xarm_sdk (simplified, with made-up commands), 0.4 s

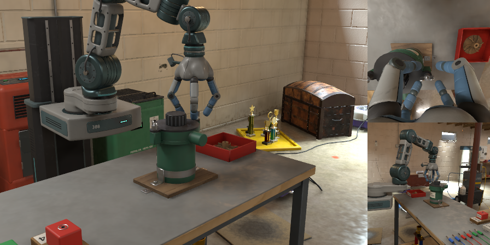R 540 114 193, 0 0 -100, 65 76 0, 53, tips 0 -36 157, 36 0 157, 0 36 157, -38 0 158. Base. Camera 1438 -670 486, -74 62 -27, 64 77 0
arm.set_servo_cartesian([539.6, 114.1, 192.9, 179.9, -0.1, 139.4])
arm.set_gripper_position(281)
arm.move_thumb(0.0, -36.0, 157.2)
arm.move_index(36.2, 0.0, 157.4)
arm.move_middle(0.0, 36.0, 157.5)
arm.move_ring(-38.2, 0.0, 158.0)
base.move(0.0, 0.0, 0.0)

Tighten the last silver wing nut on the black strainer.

arm.set_servo_cartesian([551.3, 110.9, 191.8, 179.9, -0.1, 139.4])
arm.set_gripper_position(284)
arm.move_thumb(0.0, -36.2, 157.2)
arm.move_index(36.3, 0.0, 157.4)
arm.move_middle(0.0, 36.1, 157.4)
arm.move_ring(-36.2, 0.0, 158.0)
